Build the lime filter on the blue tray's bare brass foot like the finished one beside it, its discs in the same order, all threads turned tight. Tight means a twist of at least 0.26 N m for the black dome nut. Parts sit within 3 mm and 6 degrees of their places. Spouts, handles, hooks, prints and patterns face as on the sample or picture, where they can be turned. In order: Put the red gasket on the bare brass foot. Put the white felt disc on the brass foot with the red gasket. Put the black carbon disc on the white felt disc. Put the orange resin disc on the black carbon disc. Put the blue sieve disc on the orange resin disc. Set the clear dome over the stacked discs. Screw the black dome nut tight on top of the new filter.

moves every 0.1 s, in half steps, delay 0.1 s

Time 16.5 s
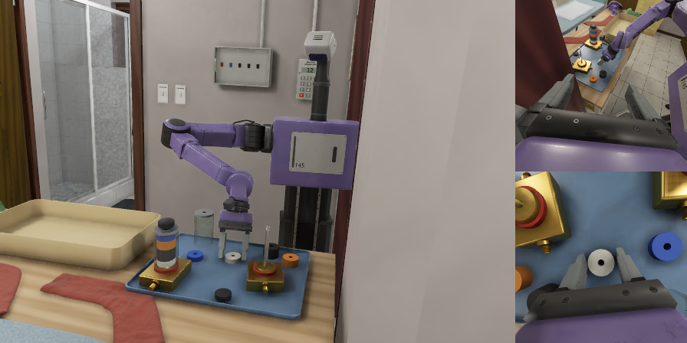C514 R489626499496587452400500508051e432550578 L584547522415549479481509598094e691542587

R500500500500500500497
hold
R500500500500500500497
hold
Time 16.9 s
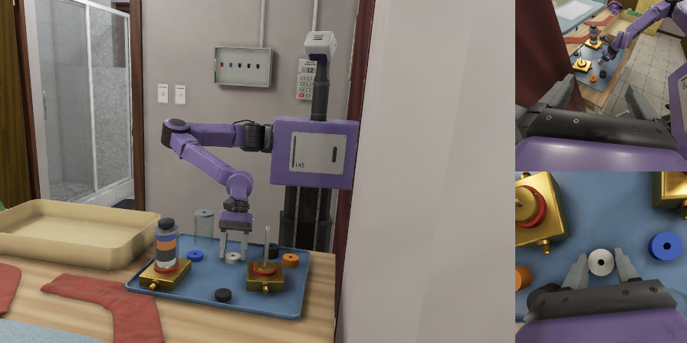C514 R489626499496587452400500508045e432550578 L584547522415549479481509598094e691542587

hold
hold
R500500500500500500503
hold
hold
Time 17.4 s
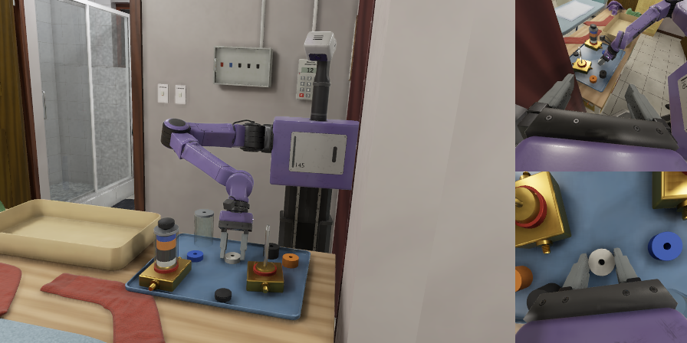C514 R489626499496587452400500508048e432550578 L584547522415549479481509598094e691542587

hold
hold
hold
R500500500500500500496
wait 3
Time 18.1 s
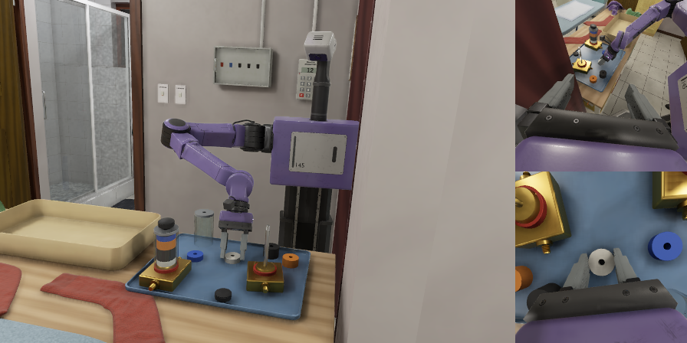C514 R489626499496587452400500508045e432550578 L584547522415549479481509598094e691542587

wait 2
R500496500
R500490500
R502468500500498500500
R502446498500496500500e490494518
R505416495500494500500
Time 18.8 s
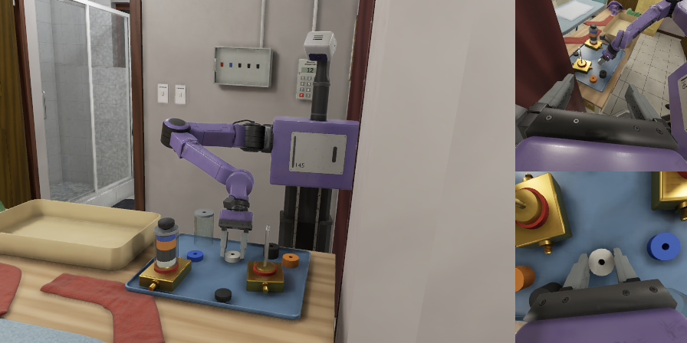C514 R489622499496587452400500507045e431549579 L584547522415549479481509598094e691542587

R511394488500492500500
R523384474498492500500
R534388460498490500500
R548400444500490500500
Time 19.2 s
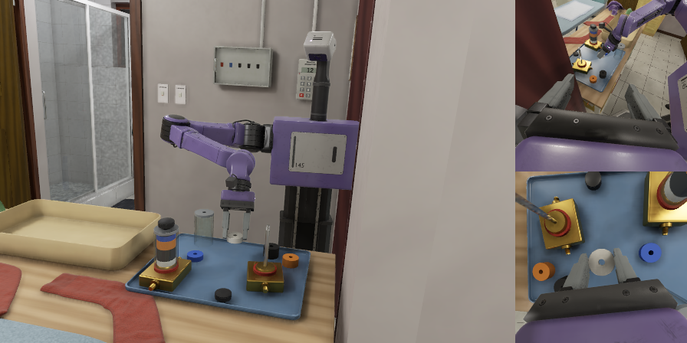C514 R492604496499587451400500502045e432543579 L584547522415549479481509598094e691542587

R556410431500490500500
R562416424500492500500e552460431
R564422423498492500500e558464432
R566434423498490498500
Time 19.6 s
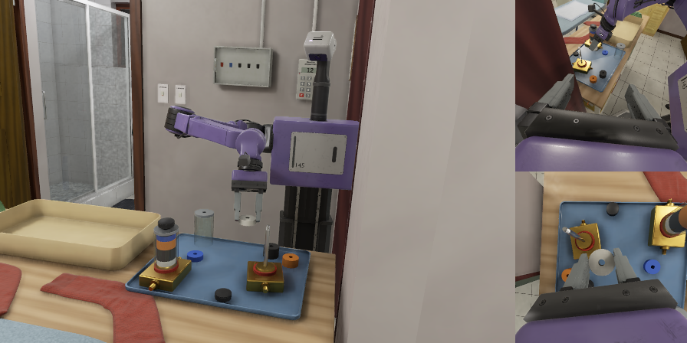C514 R502588484501587451400500497045e441535567 L584547522415549479481509598094e691542587

R563450427498490498500
R547486446498492500500
R526520470498494500500
R506532489
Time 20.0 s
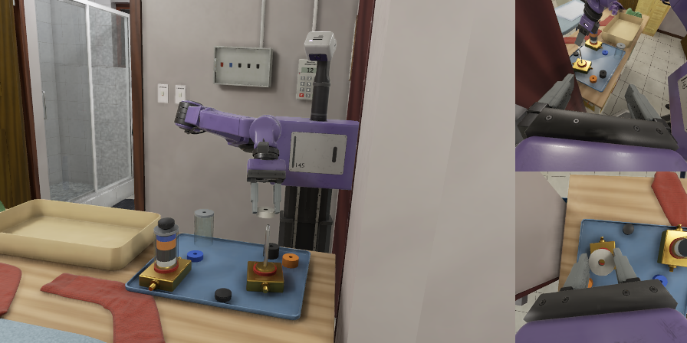C514 R512581472505587451400500491045e450532558 L584547522415549479481509598094e691542587

R498522498
hold
hold
hold
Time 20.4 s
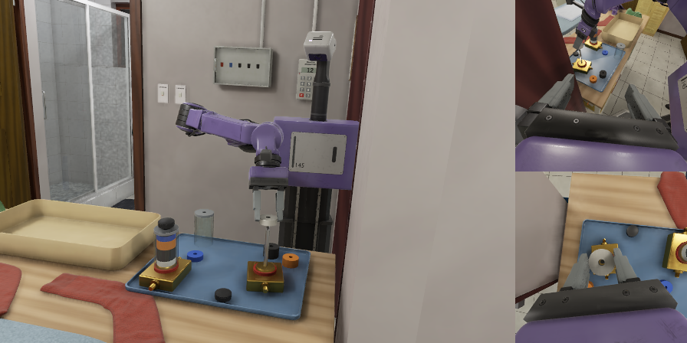C514 R512585472505587450400501490045e450533558 L584547522415549479481509598094e691542587

hold
hold
R498504500
R498508500500498500500
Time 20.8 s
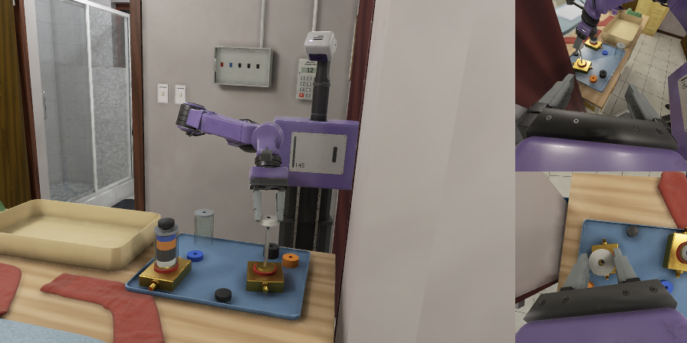C514 R512585472505587450400501490045e450533558 L584547522415549479481509598094e691542587

R500512500
R500514500
R500514500
R500516500
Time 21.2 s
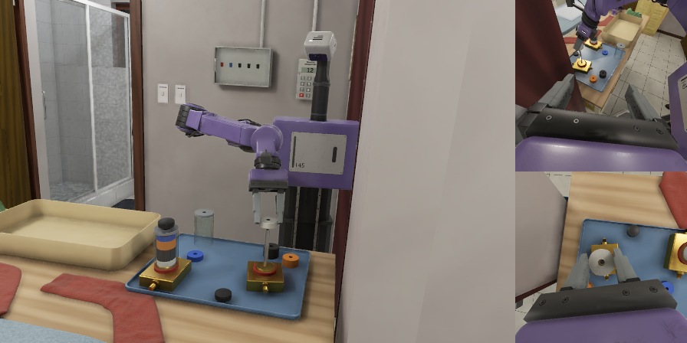C514 R512587472506587451401500489045e449534558 L584547522415549479481509598094e691542587

R500514502
R500514502
hold
R500504500
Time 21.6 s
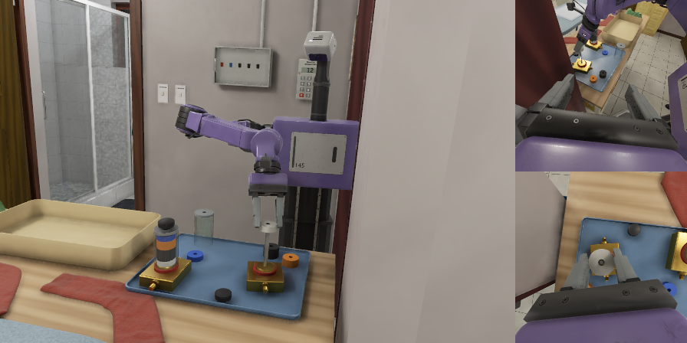C514 R512589472506587451401501489045e449535557 L584547522415549479481509598094e691542587

hold
hold
R500506500e501508496
R500510500e501510496
R500514500e501510496
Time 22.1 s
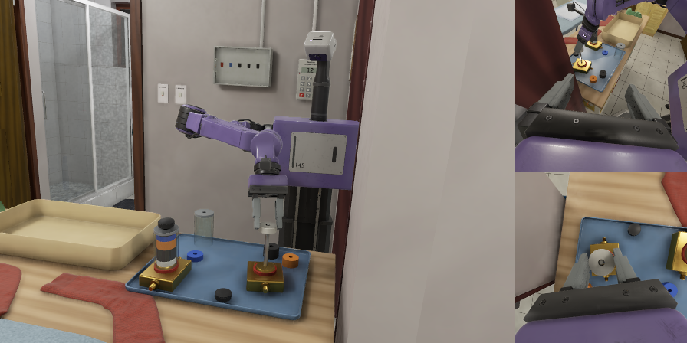C514 R512590472506587451401500489045e449536557 L584547522415549479481509598094e691542587

R500512500
R500510500
R500508500
R500506500
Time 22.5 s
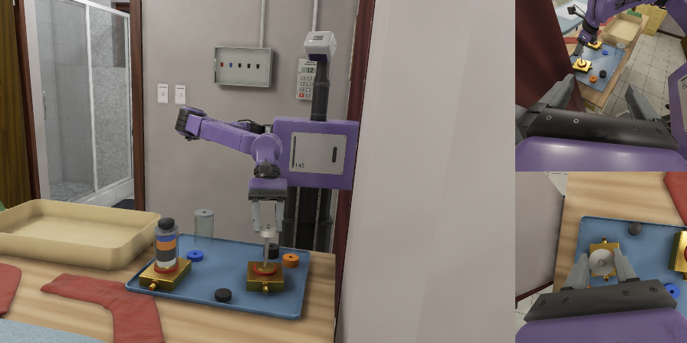C514 R512592472506587451401500489045e449537557 L584547522415549479481509598094e691542587

hold
hold
hold
R500508500
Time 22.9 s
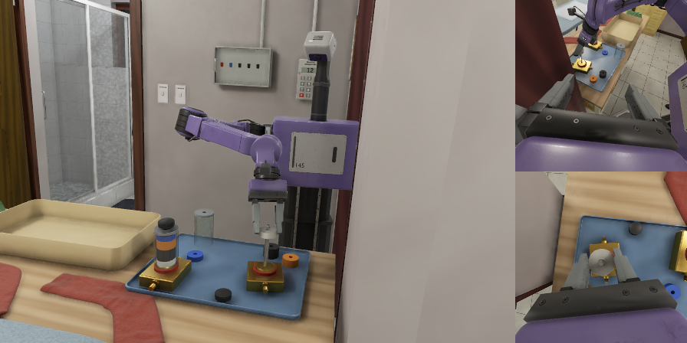C514 R512593472506587451401500489045e449537557 L584547522415549479481509598094e691542587

R500518500
R500536500
R500550500
R500560500
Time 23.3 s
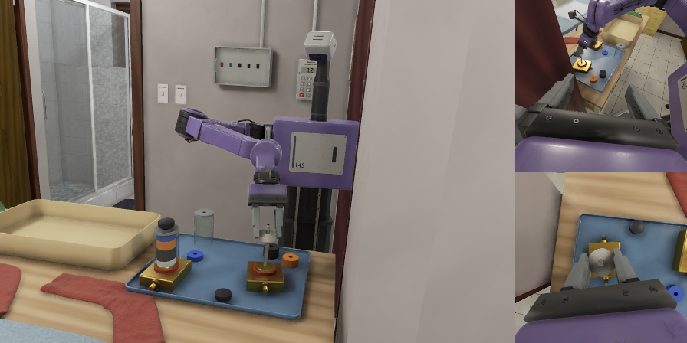C514 R512598471506587451401501489044e449539556 L584547522415549479481509598094e691542587

R500564500e502530490
R500544500
R500522500
hold
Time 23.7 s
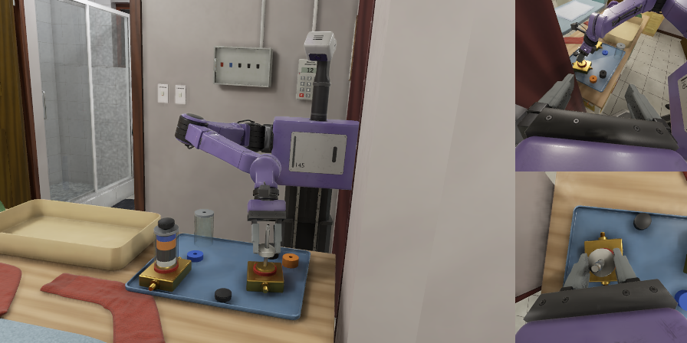C514 R512607471506587451401501489044e449542555 L584547521415549479481509598094e691542587

hold
R500520500
R500538500
R500544500
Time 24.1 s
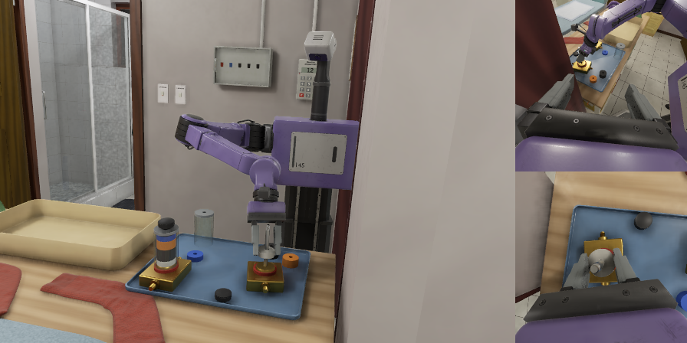C514 R512610471506587451401500489044e450544555 L584547522415549479481509598094e691542587

R500534500
hold
R502508502
hold
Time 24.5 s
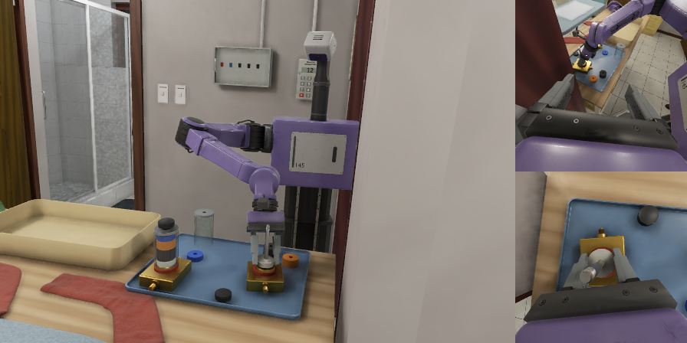C514 R512614471506587450401500489044e450545554 L584547522415549479481509598094e691542587

hold
hold
R500500500500500500520
hold
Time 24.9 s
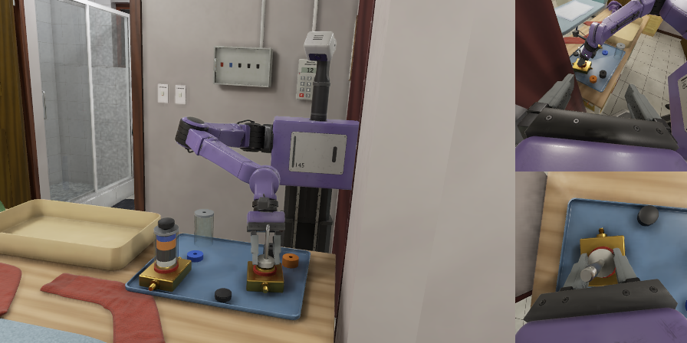C514 R512614471506587450401500489053e450545554 L584547522415549479481509598094e691542587

R500500500
hold
hold
hold
R497492526504498501500
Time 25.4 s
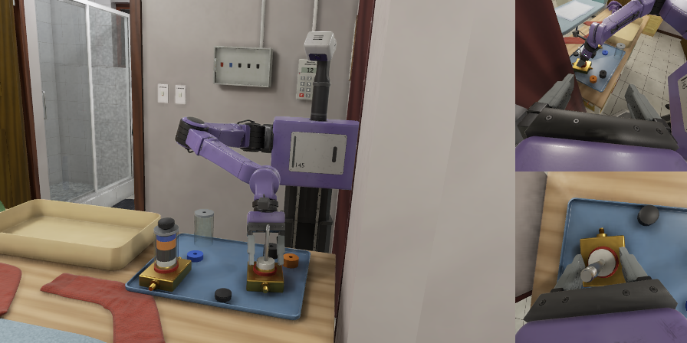C514 R512614471506587450401500489064e450545554 L584547522415549479481509598094e691542587

R496484554508498502500e475494524
R497480587512496502500
R500482606514494503500
R508494618516492503500
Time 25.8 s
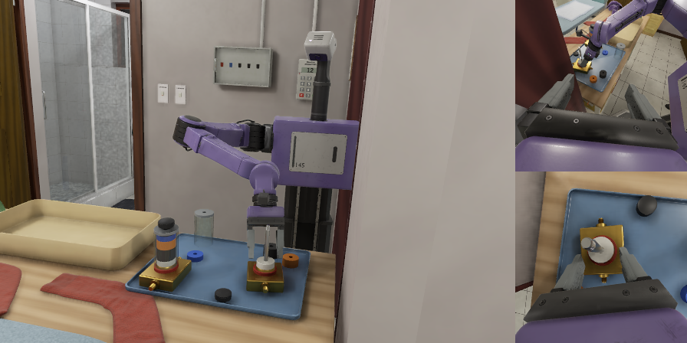C514 R512612482506589454401500488064e445543559 L584547521415549479481509598094e691542587

R516506619516492503500e473490533
R523516610516492503500e482502521
R524522596514492503500e489504512
R521522571512494502500
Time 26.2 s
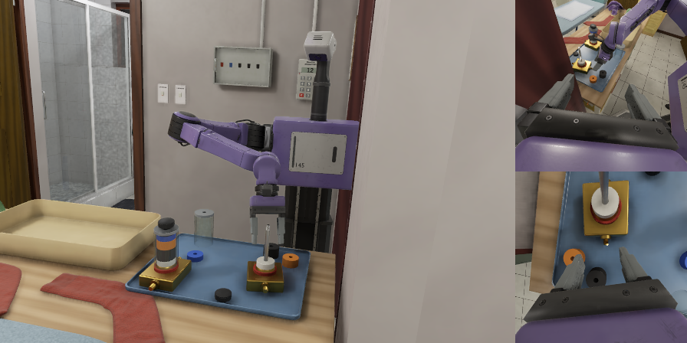C514 R515612502506592462402500483064e441542564 L584547522415549479481509598094e691542587

R515518548
R508510524
hold
R499502504502500500500
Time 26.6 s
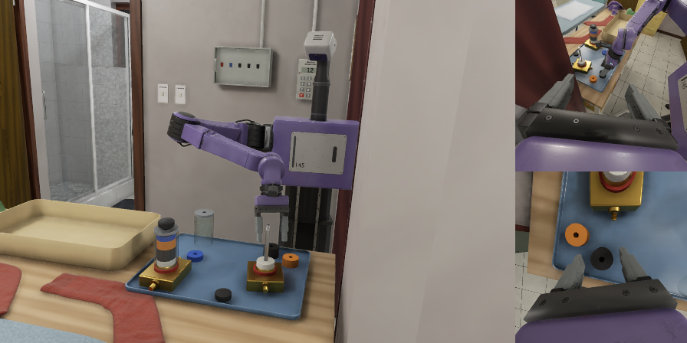C514 R518615510506594466402500481064e441542564 L584547522415549479481509598094e691542587

R500500502
hold
R500502500
R500514500
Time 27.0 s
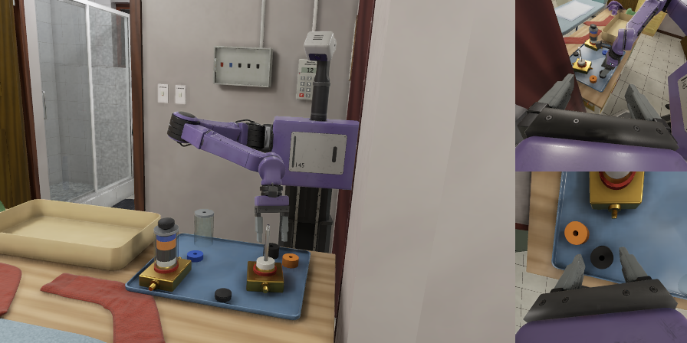C514 R517615510506594467402500481064e441542564 L584547522415549479481509598094e691542587

R500528500
R500534500
R502530500
R500520500
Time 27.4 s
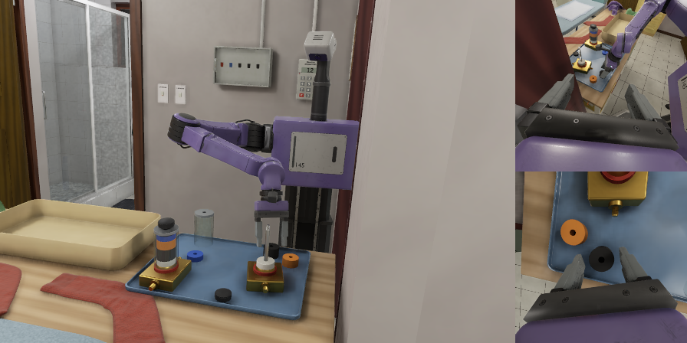C514 R518621510506594467402500481064e442544563 L584547522415549479481509598094e691542587

R500512500
hold
R500502500
hold
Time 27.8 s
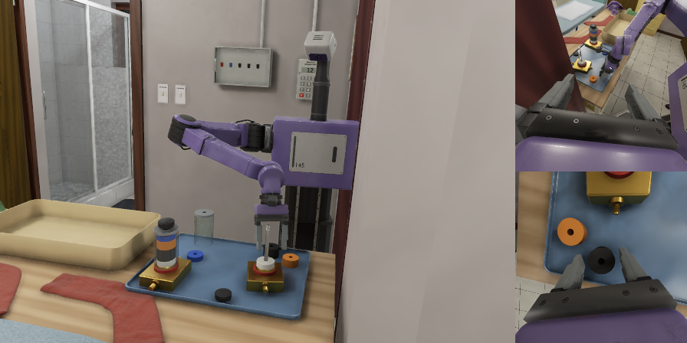C514 R518622510506594467402500481064e442544562 L584547522415549479481509598094e691542587

hold
R500500500500500500478
hold
hold
hold
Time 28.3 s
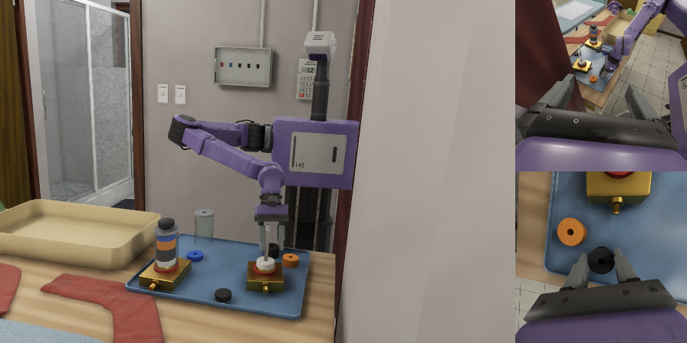C514 R518622510506594467402500481045e442544562 L584547522415549479481509598094e691542587

hold
R500500500500500500496
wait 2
R500470500
R500438500500502500500e493480513
R500404492
R497390483500504500500
R495384462500504500500
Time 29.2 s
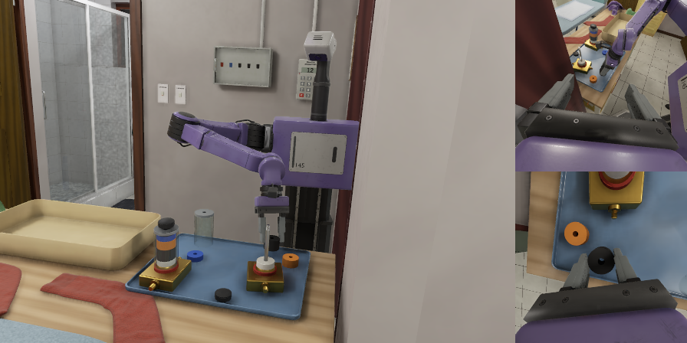C514 R517611509506594467402500482045e441539565 L584547522415549479481509598094e691542587

R493390442500506500500
R489402420e521468488
R487412408498504500500e527478479
R485420401498504500500e532482472
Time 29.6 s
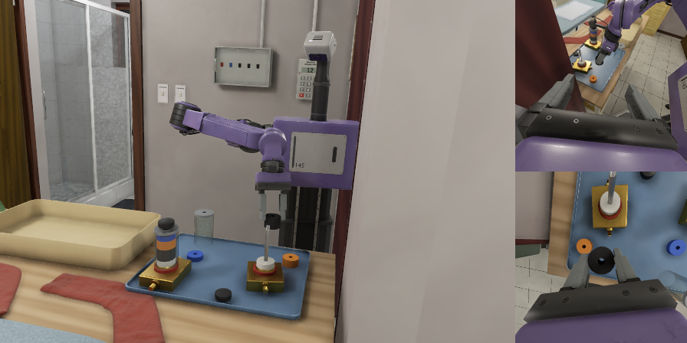C514 R516592499505594467401500484045e445532563 L584547522415549479481509598094e691542587

R485426397498506500500e539480469
R486436395498506500500e544484464
R487452400498506500500e546492462
R490490427498504500500
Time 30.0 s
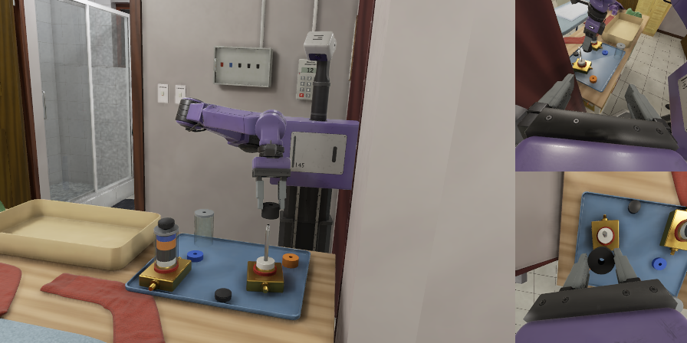C514 R513579480505594466401500488045e452529557 L584547522415549479481509598094e691542587

R494522458498504500500
R497532485
R496522497
hold
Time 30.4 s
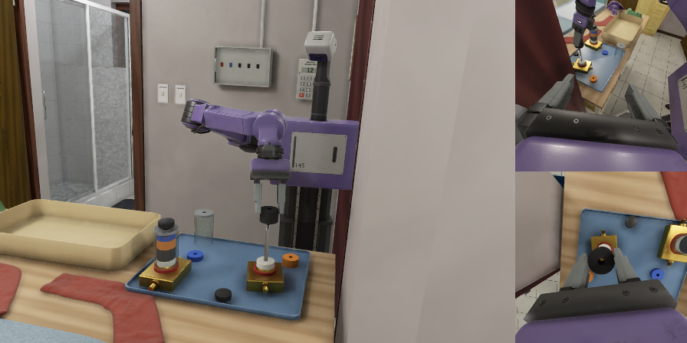C514 R512581473504594466401501490045e454531555 L584547521415549479481509598094e691542587

hold
hold
R500504500
R500508500
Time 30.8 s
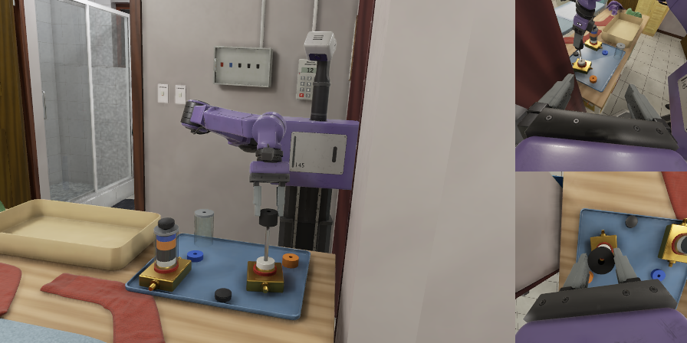C514 R512582473504594466401500490045e454531555 L584547522415549479481509598094e691542587

R500512500
R500520500
R500540500
R500562500
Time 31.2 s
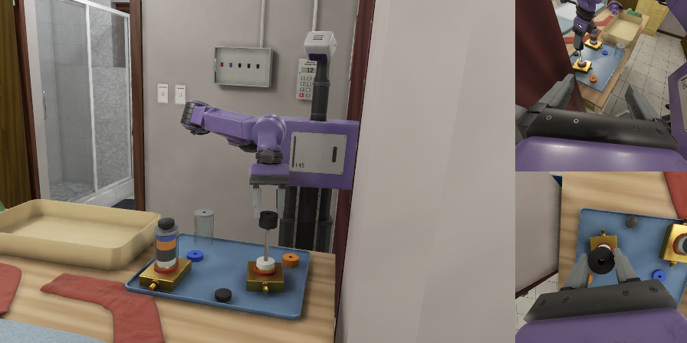C514 R512585473504594466401500490045e454532554 L584547522415549479481509598094e691542587

R500576500
R500580498e496536491
R500578500
R502570500
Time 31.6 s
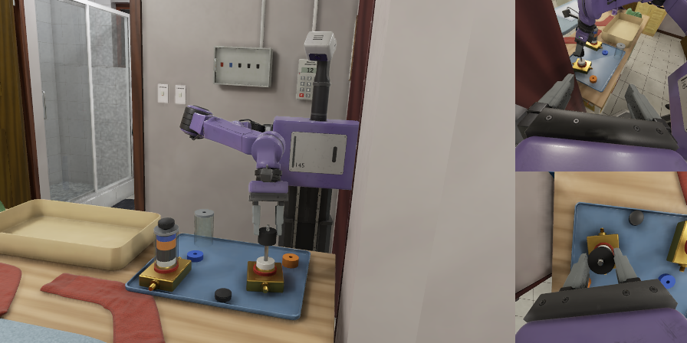C514 R512598472504594466401500490045e454538553 L584547522415549479481509598094e691542587

R502552500
R502532500
R500516500
hold
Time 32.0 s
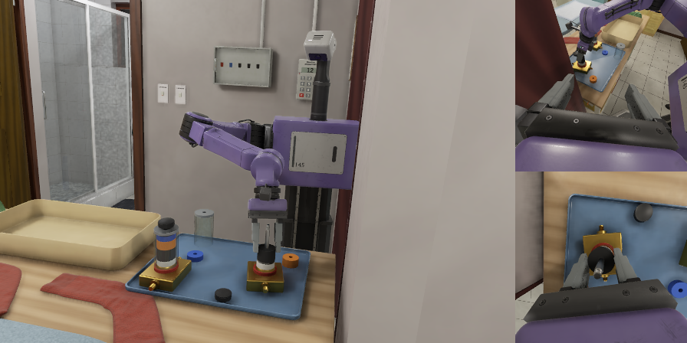C514 R512607472504594466401500490045e454541552 L584547522415549479481509598094e691542587

R500502500
hold
hold
R500502500500500500519
hold
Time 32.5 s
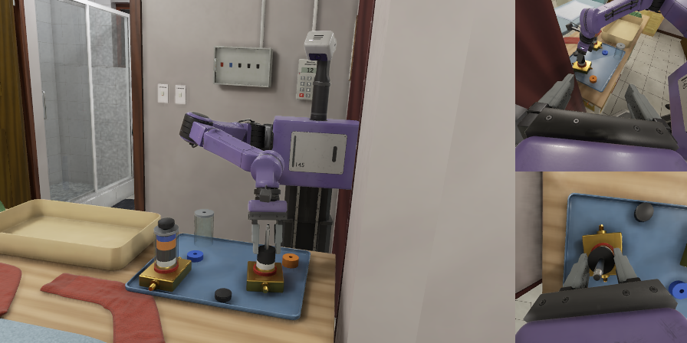C514 R512607472504594466401500490051e454541552 L584547522415549479481509598094e691542587

hold
hold
hold
hold
R499490526500496500500
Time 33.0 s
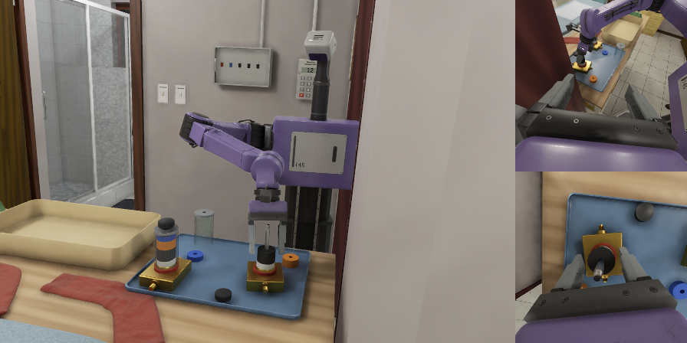C514 R512607472504594465401500490064e454541552 L584547522415549479481509598094e691542587

R498484555500492500500
R508484585500488500500e458494539
R523496600500484500500
R549518593500482500500
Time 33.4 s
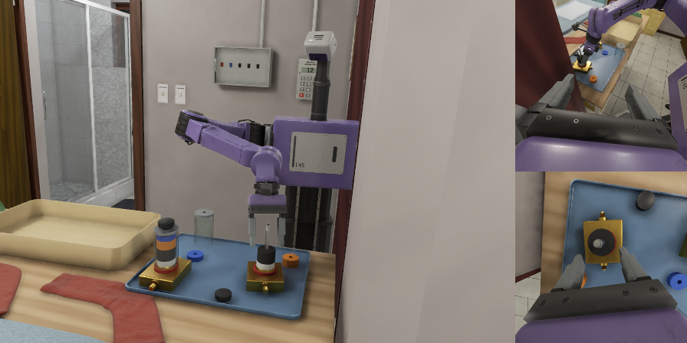C514 R514605485506594465401500483064e448539558 L584547522415549479481509598094e691542587

R569542577500482500500
R579556556502484500500
R576558541502488500500e533518466
R558546528502492500500
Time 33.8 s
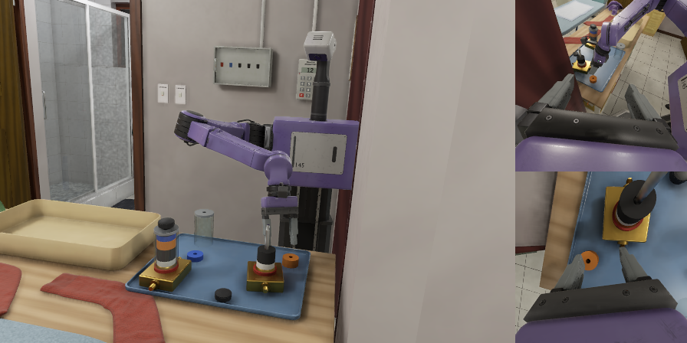C514 R526613496509594466404500474064e450541555 L584547521415549479481509598094e691542587

R539532518500494500500
R519516508
hold
hold
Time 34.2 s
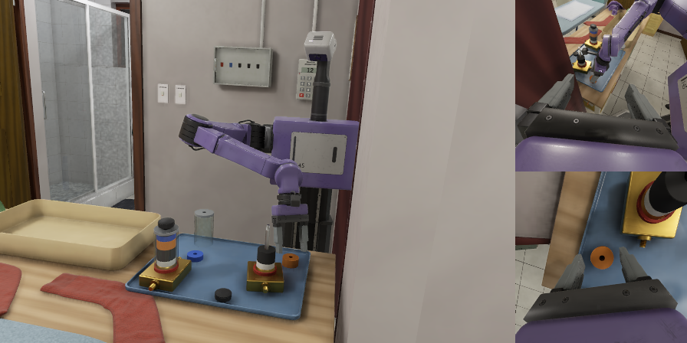C514 R531618498510594467404500471064e454542552 L584547522415549479481509598094e691542587

R500500500
hold
R500502500
R500514500
R500528498
R500532498
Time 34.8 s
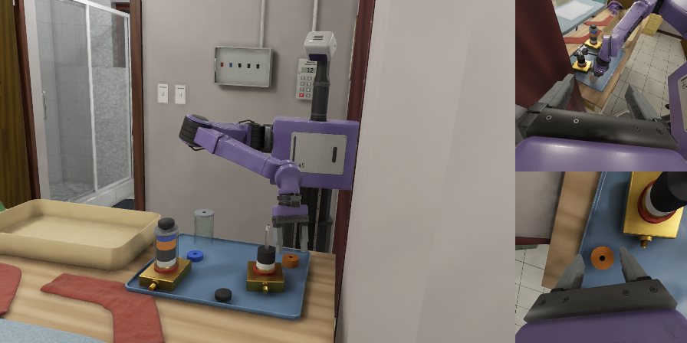C514 R531619498510594467404500471064e454543551 L584547522415549479481509598094e691542587

R500530498
R500522500
R500512502
R500504502
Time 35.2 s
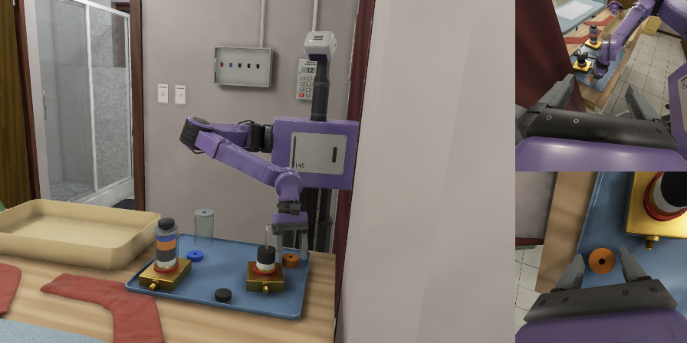C514 R531624498510594467404500471064e455545550 L584547522415549479481509598094e691542587

hold
hold
hold
R500500500500500498478
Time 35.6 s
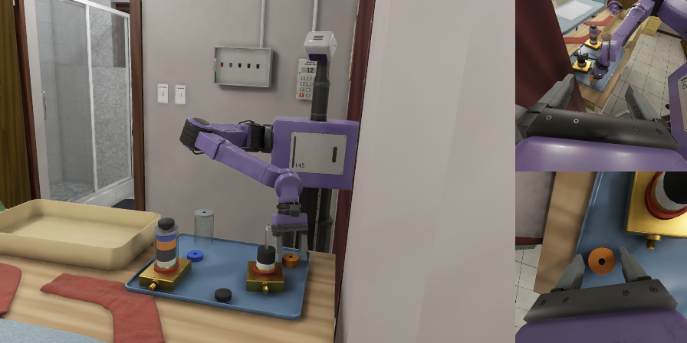C514 R531624498510594467404500471064e454545550 L584547522415549479481509598094e691542587

hold
R500500500500500500500
hold
hold
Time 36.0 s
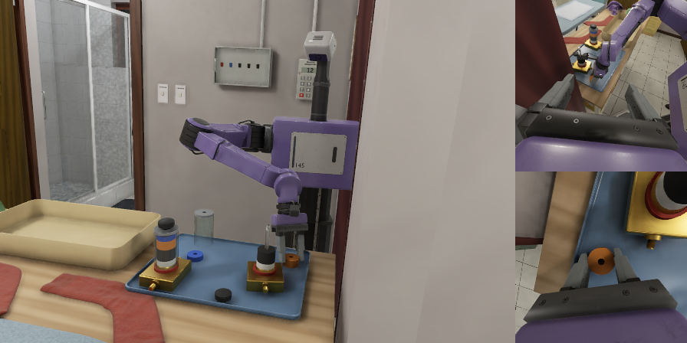C514 R531624498510594467404500471045e454545550 L584547522415549479481509598094e691542587

R500500500500500500496
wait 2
R500470500500502500500e497492504
R498440500500504500500e494476509
R498404498500506500500e491458515
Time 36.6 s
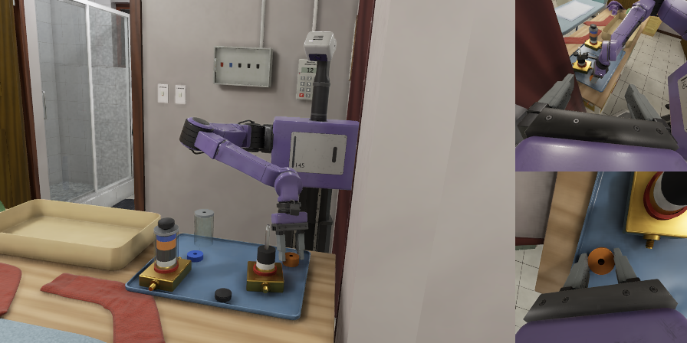C514 R531620498510594466404500472045e454544551 L584547521415549479481509598094e691542587

R498388500500508500500e495448517
R499376496500510500500e496442520
R494376491500510500500e498444520
R479384471500510500500e498452520
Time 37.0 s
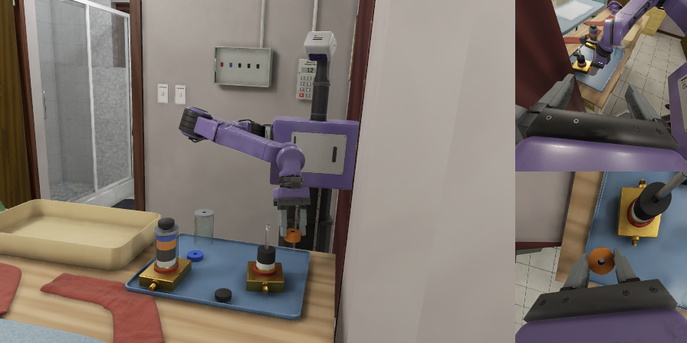C514 R531599497508594466403500477045e453534555 L584547522415549479481509598094e691542587

R465396450500510500500e497466516
R447420429500512500500
R437440414498510500500
R431462405498510500500
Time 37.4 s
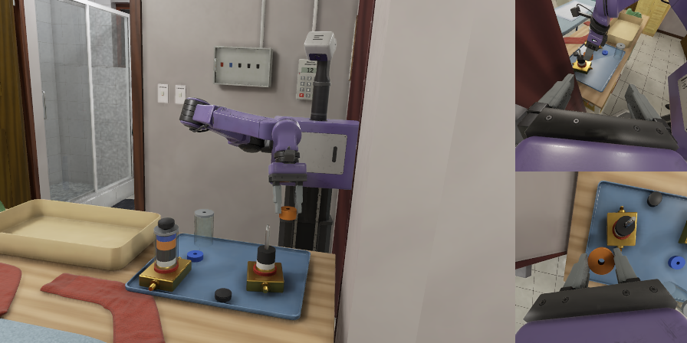C514 R523583487506594465401501484045e453529557 L584547522415549479481509598094e691542587

R432476407498508500500
R448500431498508500500
R468520457498506500500e502520490
R485524481e500520492
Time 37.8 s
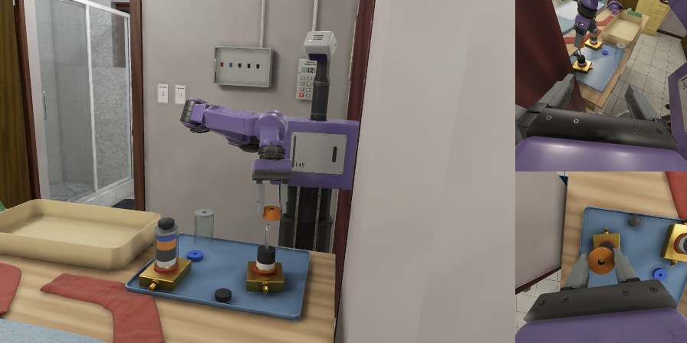C514 R513582473505593465401501488045e454531555 L584547521415549479481509598094e691542587

R493516493
hold
hold
hold
